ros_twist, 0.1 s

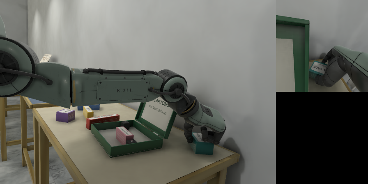R 537 -570 37, 48 2 -88, 22 -97 10, 30, tips 20 22 149, 20 90 150, 8 53 85, -13 48 76. Base. Camera -100 -488 274, 96 21 -16, 23 -97 7

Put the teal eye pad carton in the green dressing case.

twist: {linear: {x: -0.007, y: 0.006, z: 0.070}, angular: {x: 0.00, y: 0.00, z: 0.00}}
gripper: {position: 0.015}
thumb: {thumb_x: 0.000, thumb_y: 0.000, thumb_z: 0.000}
index: {index_x: 0.000, index_y: 0.000, index_z: 0.000}
middle: {middle_x: 0.000, middle_y: 0.000, middle_z: -0.013}
ring: {ring_x: 0.000, ring_y: 0.000, ring_z: 0.000}
cmd_vel: {linear: {x: 0.000, y: 0.000}, angular: {z: 0.00}}
